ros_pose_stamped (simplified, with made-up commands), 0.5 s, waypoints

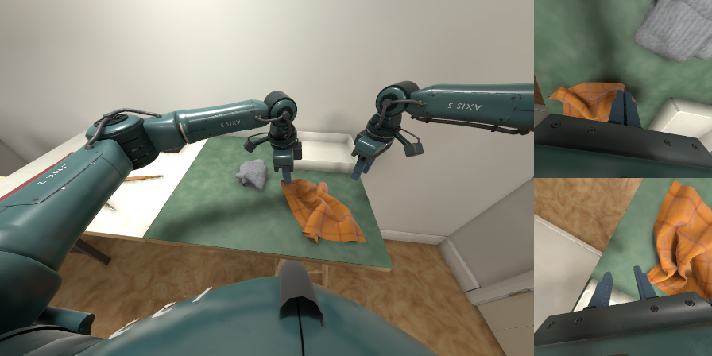R 527 -210 826, 0 0 -100, -71 70 1, 38. L 493 0 810, 1 -16 -99, 100 1 1, 2. Base. Camera 111 11 1176, 71 9 -70, 13 -99 0
right_pose: {position: {x: 0.5274, y: -0.2105, z: 0.8259}, orientation: {x: 0.387, y: -0.922, z: -0.003, w: 0.001}}
right_gripper: {position: 0.0380}
left_pose: {position: {x: 0.4926, y: 0.0000, z: 0.8100}, orientation: {x: 0.701, y: 0.708, z: -0.053, w: 0.059}}
left_gripper: {position: 0.0019}
base: {forward: 0.0000, left: 0.0000, turn_left: 0.000}

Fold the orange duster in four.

right_pose: {position: {x: 0.5309, y: -0.1596, z: 0.8159}, orientation: {x: 0.387, y: -0.922, z: -0.004, w: 0.000}}
left_pose: {position: {x: 0.4865, y: 0.0315, z: 0.8160}, orientation: {x: 0.700, y: 0.707, z: -0.072, w: 0.077}}
left_gripper: {position: 0.0002}
base: {forward: 0.0001, left: 0.0000, turn_left: 0.000}
